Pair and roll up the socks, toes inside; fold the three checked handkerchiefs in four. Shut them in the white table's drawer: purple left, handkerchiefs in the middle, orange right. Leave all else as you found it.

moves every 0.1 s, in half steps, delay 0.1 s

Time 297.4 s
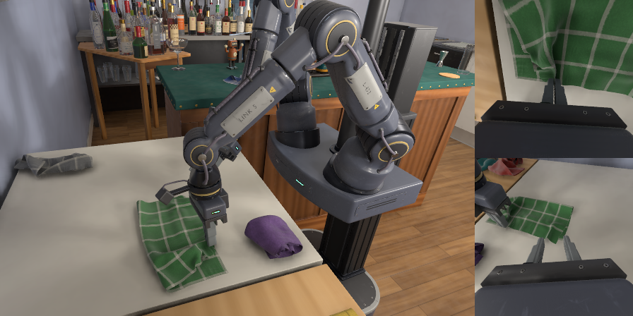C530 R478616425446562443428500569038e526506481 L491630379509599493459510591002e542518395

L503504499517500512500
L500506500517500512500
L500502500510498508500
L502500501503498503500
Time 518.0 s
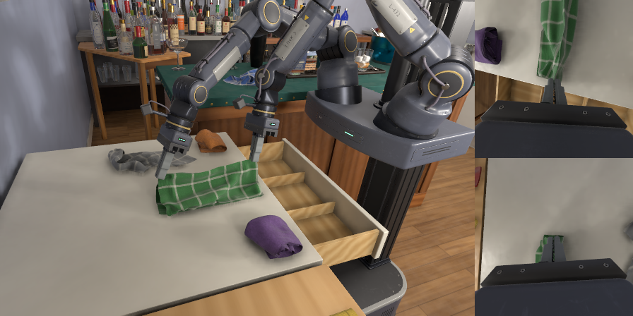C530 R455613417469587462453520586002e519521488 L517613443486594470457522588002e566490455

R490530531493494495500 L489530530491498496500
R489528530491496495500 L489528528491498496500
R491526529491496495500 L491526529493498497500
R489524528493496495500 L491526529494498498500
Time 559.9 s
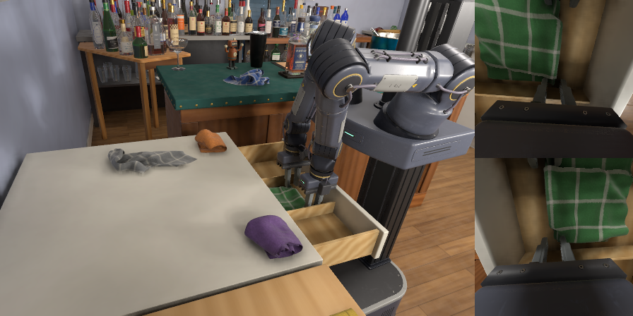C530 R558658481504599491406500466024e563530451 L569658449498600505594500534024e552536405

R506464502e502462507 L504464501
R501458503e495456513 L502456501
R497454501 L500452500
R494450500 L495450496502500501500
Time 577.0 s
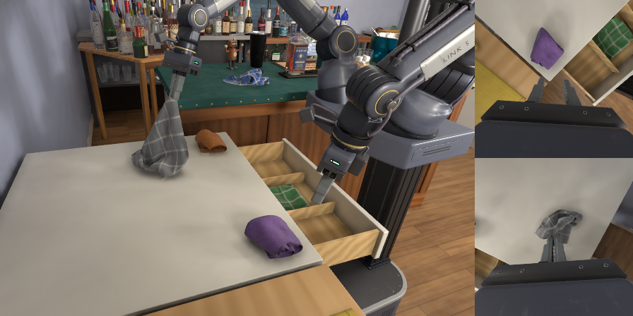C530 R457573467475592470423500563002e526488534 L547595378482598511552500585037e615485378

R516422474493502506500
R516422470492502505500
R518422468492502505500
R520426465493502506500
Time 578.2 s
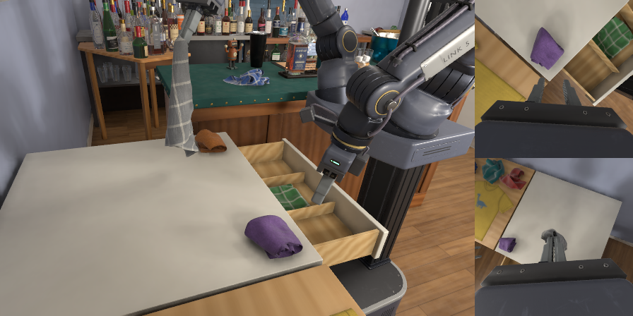C530 R470532443464584460426500567002e539475529 L547595378482598511552500585037e615485378

R537468459
R537472459497502503500
R530480466
R522488476499502502500
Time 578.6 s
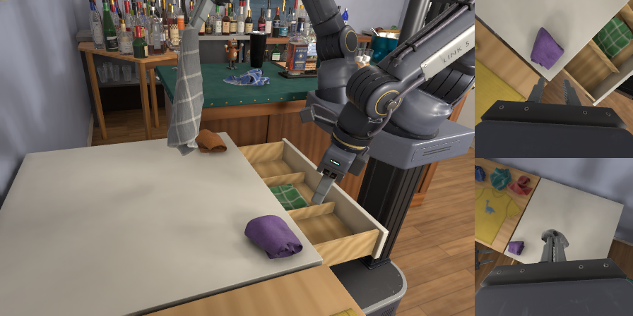C530 R478524432461582459427500569002e543473523 L547595378482598511552500585037e615485378

R511494489
R505498498
hold
hold
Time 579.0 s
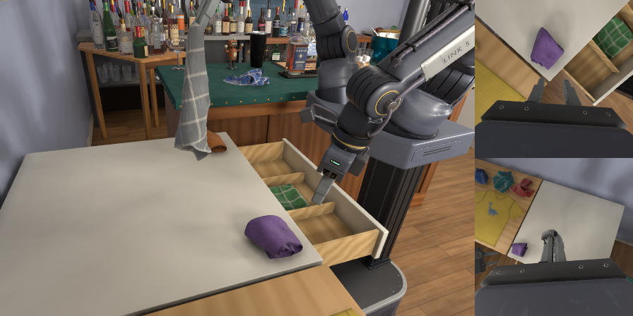C530 R480524430460582459428499569002e543473522 L547595378482598511552500585037e615485378

hold
hold
hold
R502498505
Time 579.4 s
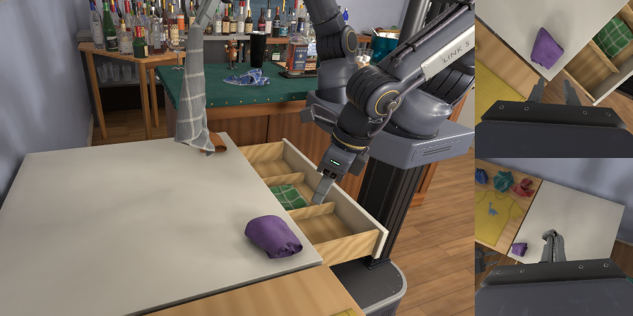C530 R480524430460582459428500569002e543473522 L547595378482598511552500585037e615485378

hold
hold
hold
hold
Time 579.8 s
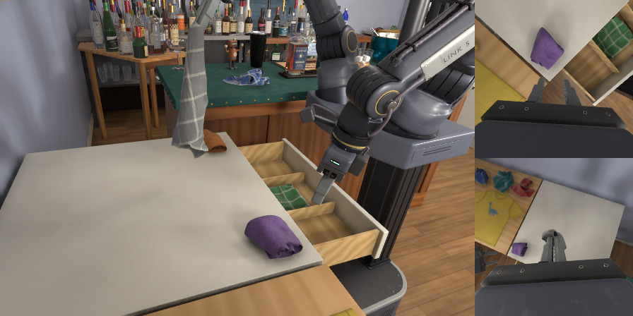C530 R480524430460582459428500569002e544472522 L547595378482598511552500585037e615485378

hold
hold
hold
hold
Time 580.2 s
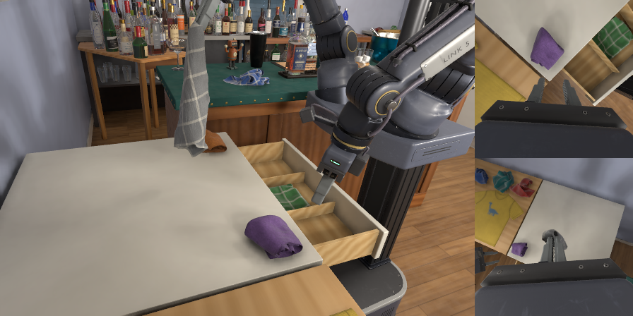C530 R480524430460582459428500569002e544473522 L547595378482598511552500585037e615485378

hold
hold
hold
hold
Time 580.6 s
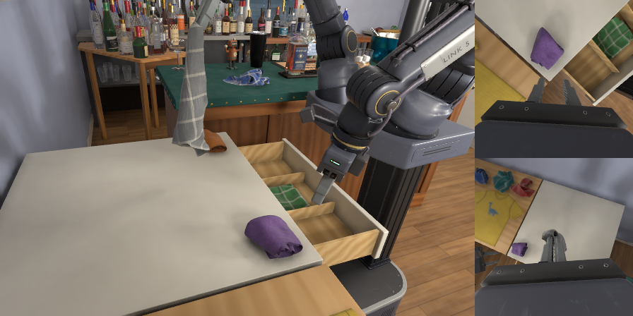C530 R480524430460582459428500569002e544473522 L547595378482598511552500585037e615485378

hold
hold
hold
hold
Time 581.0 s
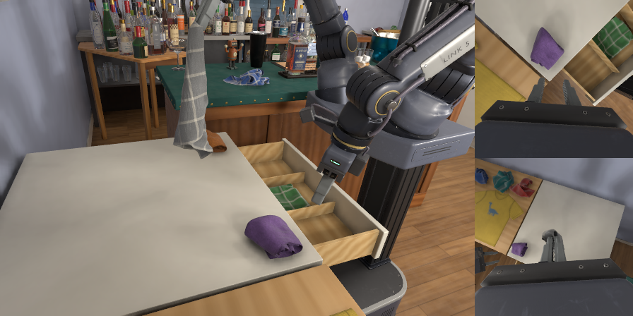C530 R480524430460582459428500569002e544473522 L547595378482598511552500585037e615485378

hold
hold
hold
hold
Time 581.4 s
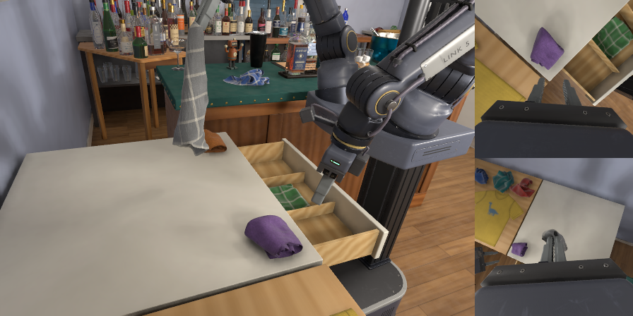C530 R480524430460582459428500569002e544473522 L547595378482598511552500585037e615485378

hold
hold
hold
hold
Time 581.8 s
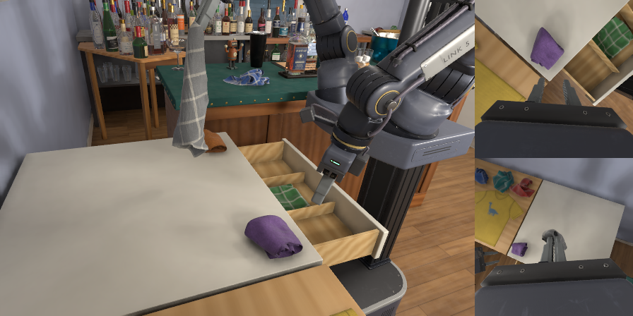C530 R480524430460582459428500569002e544473522 L547595378482598511552500585037e615485378

hold
hold
hold
hold
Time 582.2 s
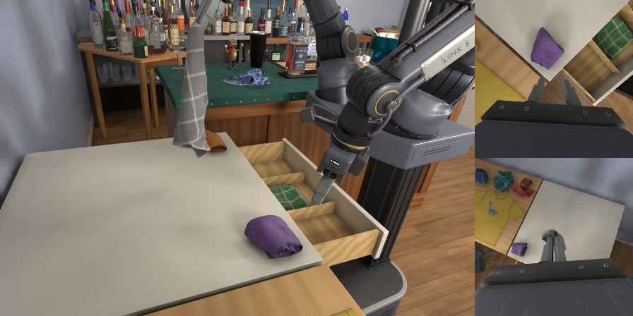C530 R480524430460582459428500569002e544473522 L547595378482598511552500585037e615485378

hold
hold
hold
R517500500501502498500
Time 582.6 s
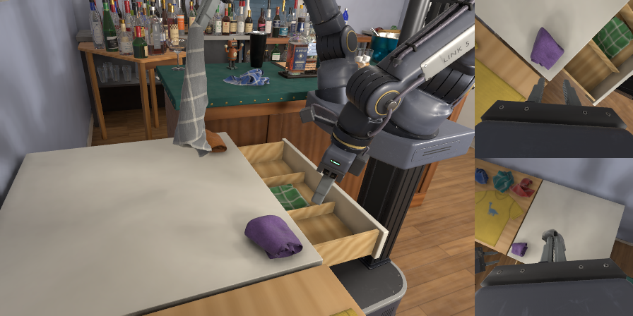C530 R480524430460582459428500569002e544473522 L547595378482598511552500585037e615485378

R536504501501504498500
R556508500501506498500
R566512500503508497500
R570514501504510495500
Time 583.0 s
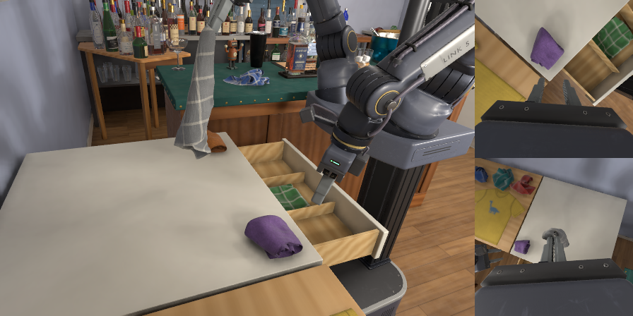C530 R491526430460583462431500572002e548470523 L547595378482598511552500585037e615485378

R570518503504510495500 L499498502
R571520504504510495500
R569524505507510494500
R566524508505510493500
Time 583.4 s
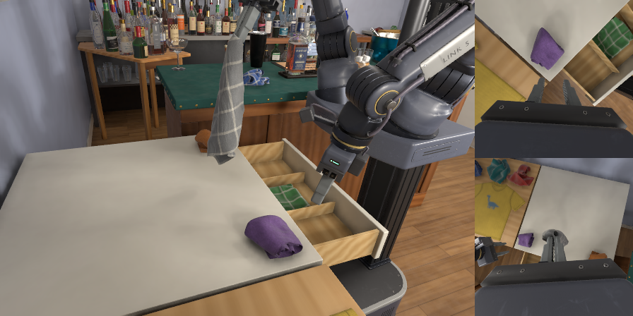C530 R505530430460586468437500577002e554467522 L547595378482598511552500585037e615485378

R560524510505510493500
R555524512505508493500
R553528512505510493500
R545534511505512493500
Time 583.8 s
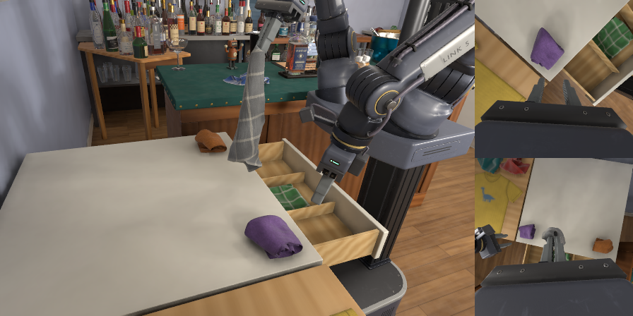C530 R516535431462589473441500581002e557466522 L547595378482598511552500585037e615485378

R537540510505512493500
R513542505504510495500
R493542502501508498500e483510478
R478542500500508500500
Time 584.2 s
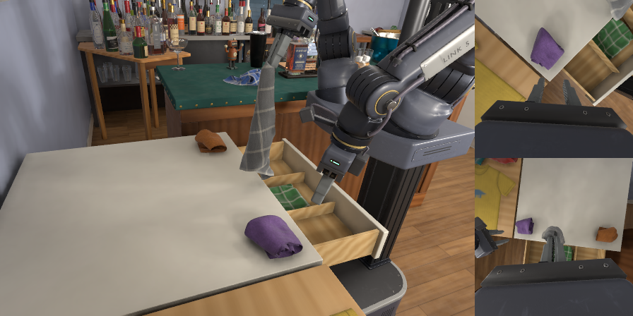C530 R521544432464591479449499586002e558466518 L547595378482598511552500585037e615485378

R472542500500506500500
R466542500500506500500
R460546500497506501500
R456548498497506501500
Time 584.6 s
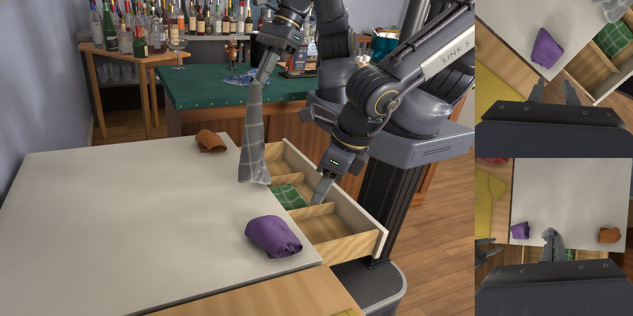C530 R514554432463591481453500588002e554468514 L547595378482598511552500585037e615485378

R453546499499506502500
R451544500499506502500
R452542501499504502500
R452544501499504502500
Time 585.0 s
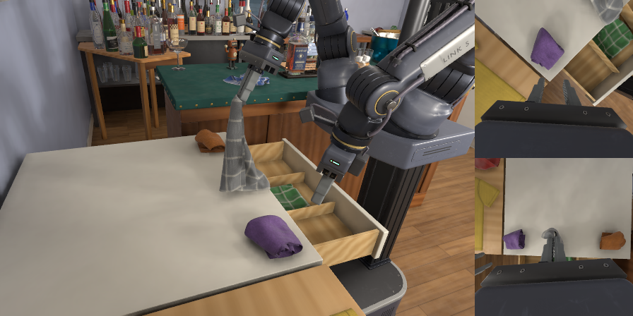C530 R503565431461590482457500590002e547474507 L547595378482598511552500585037e615485378

R452542501499504502500
R450544502497506501500 L500498504
R452544501497506501500 L499500508500498500500
R452546503499506502500 L494502515499496497500
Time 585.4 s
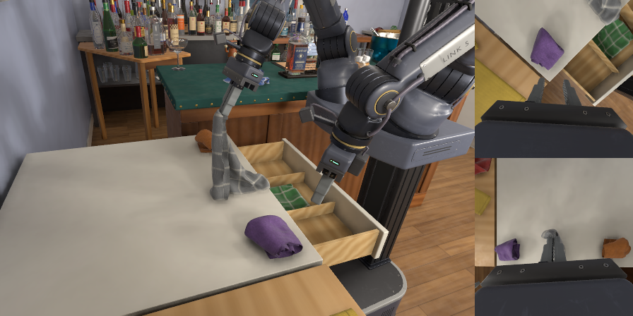C530 R492575431460590483461500592002e541480501 L546595378482598511552500586037e615485378

R454544504499504502500 L490504520
R452544503499504504500 L486504527498498499500
R451546505499504504500 L482504532498498499500
R454544504499504502500 L481506533499496497500
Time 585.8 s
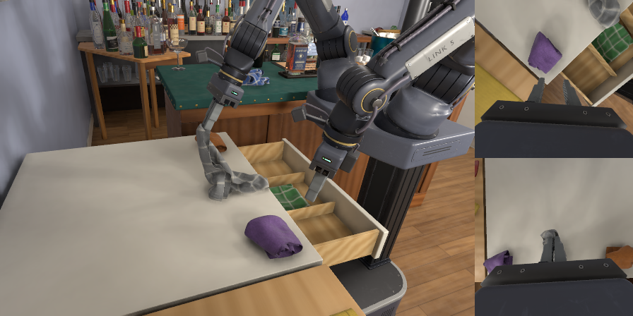C530 R481586431458589484464500593002e536487497 L543596383483598509550500587037e610485380

R453544506499506502500 L480508535
R452544503499506504500 L480508535499498497500
R454544504499504504500 L481508533498498499500
R456540504497504501500 L480508529498496499500e473510503
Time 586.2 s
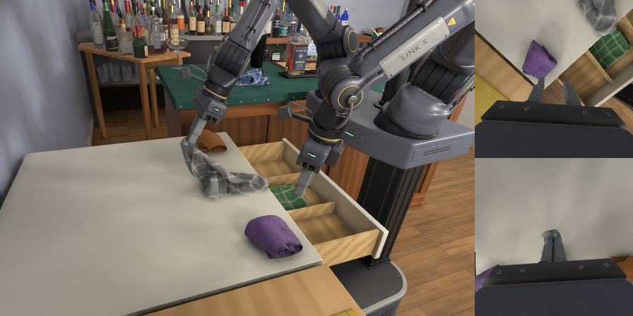C530 R472594431456588485467499594002e532493493 L539598389485598508548500588037e605485381

R457538505497504501500 L484510526e474512501
R458536503499504504500 L484510526501498498500
R456536504 L483512528499498497500
R457534505499502502500 L484514526
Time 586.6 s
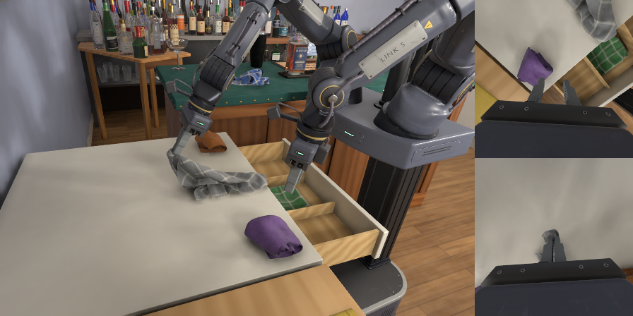C530 R461604432454588486470500595002e525504490 L535601395486599507546500589037e598487383

R457536505499504502500 L481514527
R457536505e475554499 L481514527499498497500
R460534504499502504500e476552502 L481516527
R468526505499502504500 L485512522500498500500
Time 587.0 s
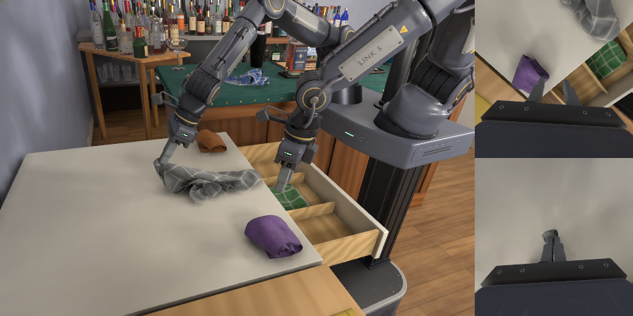C530 R451612432453587486472500596002e520515490 L530605401487599506545500589037e591489385

R480518503 L490508515500498500500
R490508503
R497500503
L502500501
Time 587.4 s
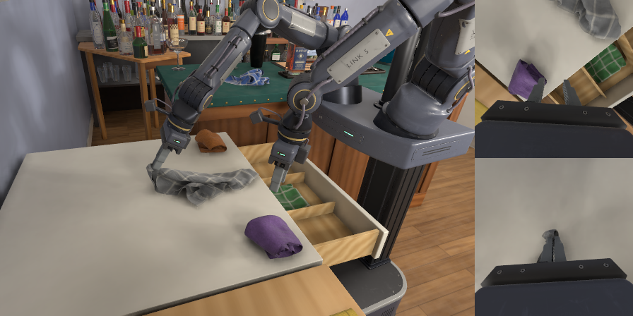C530 R448615433452587486472500596002e519519490 L529606403488599506544500590037e588490386

hold
hold
L501498503
R502498501500502500500
hold
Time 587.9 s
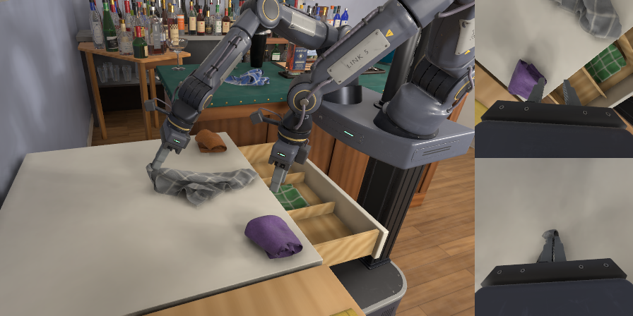C530 R448615433452587487473500596002e519519490 L529606403487599506544500590037e588490386

hold
hold
hold
hold
